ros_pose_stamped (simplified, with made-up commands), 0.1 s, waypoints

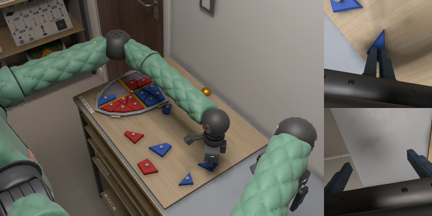R 622 -582 272, 0 0 -100, 0 100 0, 110. L 675 -295 40, 0 0 -100, 71 71 0, 7. Base. Camera 82 -834 1084, 42 58 -70, 81 -59 -1
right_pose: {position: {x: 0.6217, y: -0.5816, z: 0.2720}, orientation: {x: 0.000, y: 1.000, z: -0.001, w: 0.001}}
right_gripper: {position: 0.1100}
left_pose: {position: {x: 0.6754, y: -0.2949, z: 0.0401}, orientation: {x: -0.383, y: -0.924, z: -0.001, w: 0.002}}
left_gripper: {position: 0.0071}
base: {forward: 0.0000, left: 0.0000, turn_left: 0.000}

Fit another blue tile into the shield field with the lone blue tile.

right_pose: {position: {x: 0.6220, y: -0.5821, z: 0.2716}, orientation: {x: 0.000, y: 1.000, z: 0.001, w: 0.000}}
left_pose: {position: {x: 0.6753, y: -0.2918, z: 0.0643}, orientation: {x: -0.378, y: -0.926, z: 0.000, w: 0.000}}
left_gripper: {position: 0.0000}
